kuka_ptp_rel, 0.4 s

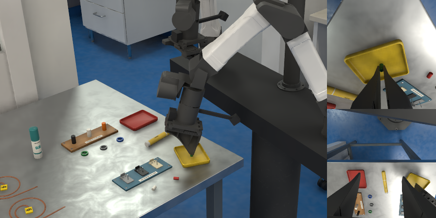R joints 46 19 76 86 95 43, 269 -60 205, 5 -7 -100, -5 100 -7, 75. L joints 30 28 104 31 91 2, 399 105 24, 25 -13 -96, 48 88 1, 7. Camera 1067 1217 853, -41 -78 -47, -87 49 -5

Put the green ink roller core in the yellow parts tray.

L: PTP_REL {A1 0.09, A2 -0.01, A3 0.64, A4 -1.04, A5 0.13, A6 0.08}
L: GRIP(21.2)
